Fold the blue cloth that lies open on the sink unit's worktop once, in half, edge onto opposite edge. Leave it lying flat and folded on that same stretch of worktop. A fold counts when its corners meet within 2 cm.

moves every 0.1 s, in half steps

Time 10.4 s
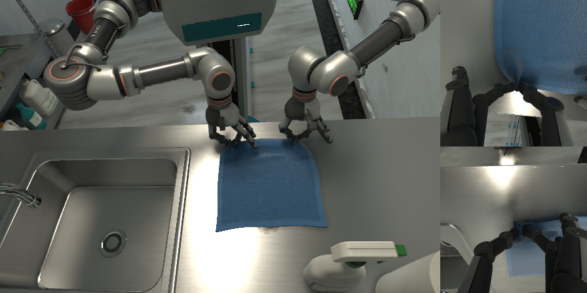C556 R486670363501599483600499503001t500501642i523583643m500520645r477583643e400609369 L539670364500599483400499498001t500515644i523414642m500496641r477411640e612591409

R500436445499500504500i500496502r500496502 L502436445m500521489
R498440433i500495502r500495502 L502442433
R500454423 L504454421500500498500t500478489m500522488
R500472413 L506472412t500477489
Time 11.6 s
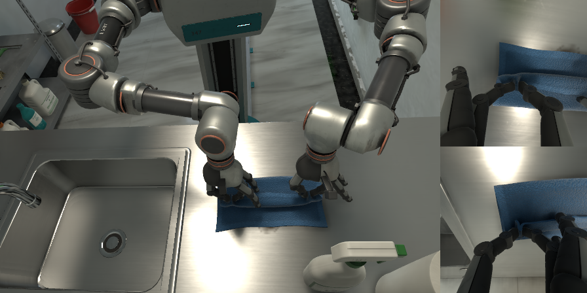C556 R487667316500599483600501503001t500501642i523577645m500520645r477577645e411606367 L540668318501599484400500498001t500515644i523414642m500496642r477411640e590596393

R498530467 L506530467
R497518481 L505516483
R497506493 L505506495
L504500499
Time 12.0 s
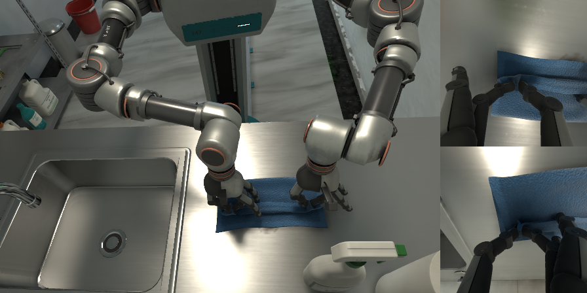C556 R487671313500599483600501503001t500501642i523577645m500520645r477577645e413609367 L540671314501599483400500497001t500515644i523414642m500496642r477411640e586600391

hold
R500500500500500500500 L500500500500500500500
hold
hold
hold
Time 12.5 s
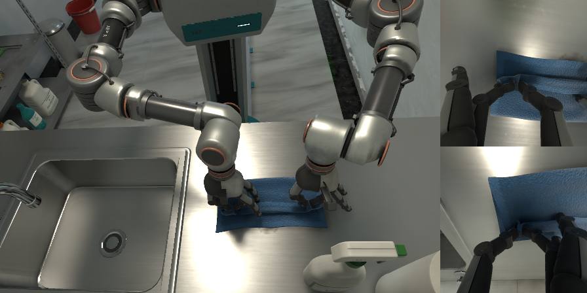C556 R487671313500598483600500503001t500501642i523577645m500519645r477577645e413609367 L539671314500599483400500498001t500515644i523414642m500496642r477411640e586600391

R500500500 L500500500
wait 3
Li500497498
Rt500511493i500503499m500472488r500503499 Lt500481491i500496497m500518490r500499499
Rt500493500i500512494m500488496r500512494 Lt500496497m500500499r500494495
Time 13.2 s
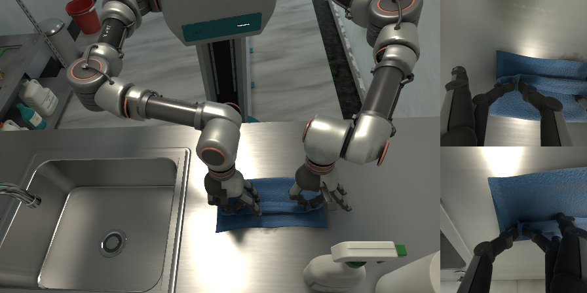C556 R487671313500598483600501503001t500501642i523578645m500519645r477578645e414609367 L539671314500599483400500498001t500515644i523413642m500496642r477411640e586600391

Rt500478503i500521487m500506501r500521487 Lt500512500i500489492m500480504r500493495
Rt500473503m500512502 Lt500517501i500483486m500474505r500487490
Rt500472502i500513491m500515502r500513491 Lt500519500m500472504r500490492
Rt500480501i500508494m500510501r500508494 Lt500512501i500489491m500485502
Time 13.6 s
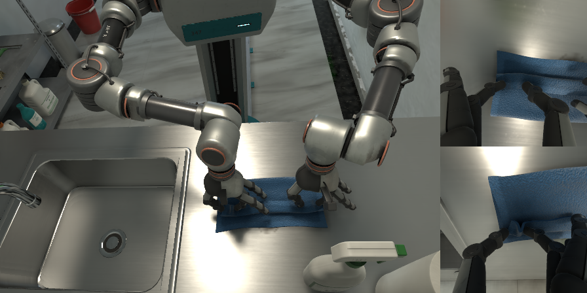C556 R487671313500598483600501503031t500479645i523597633m500527647r477597633e414609367 L540671314501599483400500497034t500527645i523403634m500475646r477400632e586600391

Rt500489500i500505496m500504500r500505496 Lt500506500i500493494m500494500
Li500496496
Li500498498
Ri500501499m500499500r500501499
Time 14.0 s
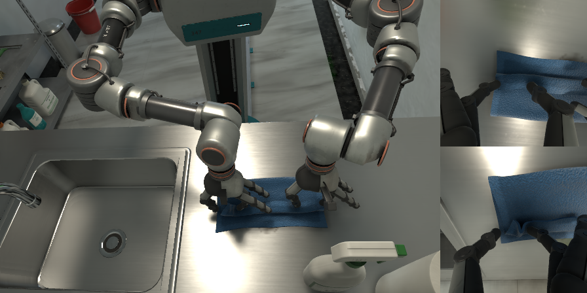C556 R487671313500598483600501503045t500468645i523602630m500531647r477602630e414609367 L539671314501599483400500497046t500532645i523398630m500469646r477399630e586600391

R494498491 L508498491498500500500
R484496477496502499500 L520496477496500499500
R477488467494502499500 L526486470494500499500
R477476469494500499500 L526472470492500499500
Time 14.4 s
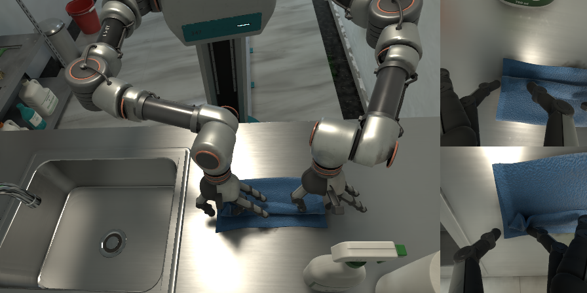C556 R484669308500598481600500502045t500468645i523603629m500530647r477603629e412608367 L543670310501598481400500497046t500533645i523397629m500469646r477399630e586600391

R482452485492500501500 L517450485490500498500
R490430508490500500500 L506430509492500501500
R496420532 L502420533494500501500
R497422550496500499500e468456506 L499422551496500499500
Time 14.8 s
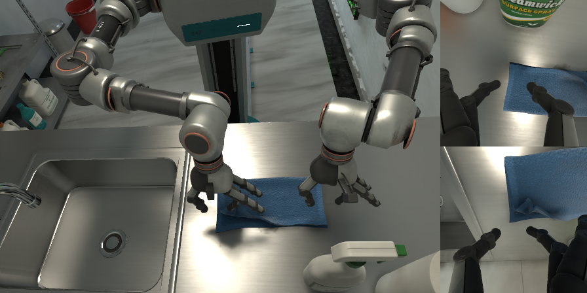C556 R482656309500597475600500502045t500468645i523603629m500530647r477603629e407602368 L545656311501597475400500498046t500533645i523397629m500469646r477399630e591592394

R499430559e472456507 L497430558498500500500
R499438563e476460508 L499438563
R498452555 L498452555
R499464540 L498466542
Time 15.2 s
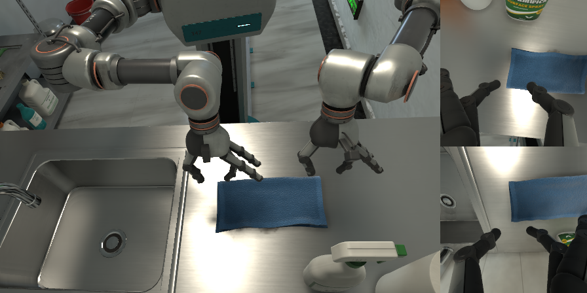C556 R481642322501596473600500502045t500468645i523603629m500530647r477603629e401594370 L545642324501596473400501497046t500533645i523397629m500469646r477399630e600583401

R500480524 L500480524
L499492508
R500500500
hold
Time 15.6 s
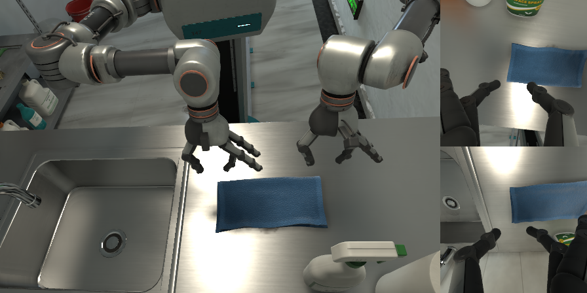C556 R481640325501597474600500502045t500468645i523603629m500530647r477603629e401592370 L545640327501596474400501497046t500533645i523397629m500469646r477399630e601582403

hold
hold
hold
hold
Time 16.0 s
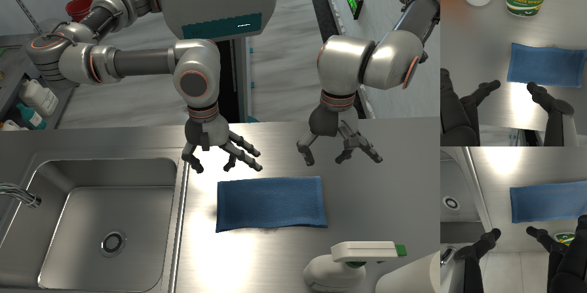C556 R481640325500597474600500502045t500468645i523603629m500530647r477603629e401592370 L545640327501597474400501497046t500533645i523397629m500469646r477399630e601582403

hold
hold
hold
hold
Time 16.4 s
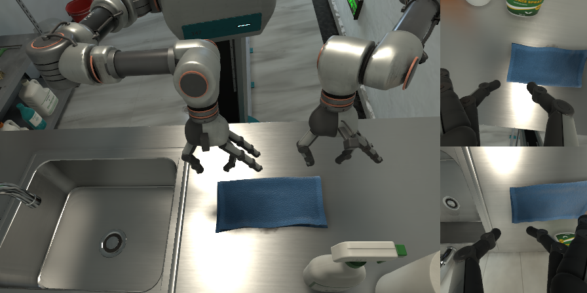C556 R481640325500597474600500502045t500468645i523603629m500530647r477603629e401592370 L545640327501597474400501497046t500533645i523397629m500469646r477399630e601582403

hold
hold
hold
hold
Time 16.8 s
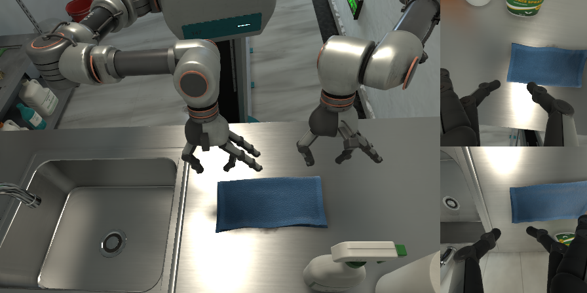C556 R481640325500597474600500502045t500468645i523603629m500530647r477603629e401592370 L545640327501597474400501497046t500533645i523397629m500469646r477399630e601582403

done
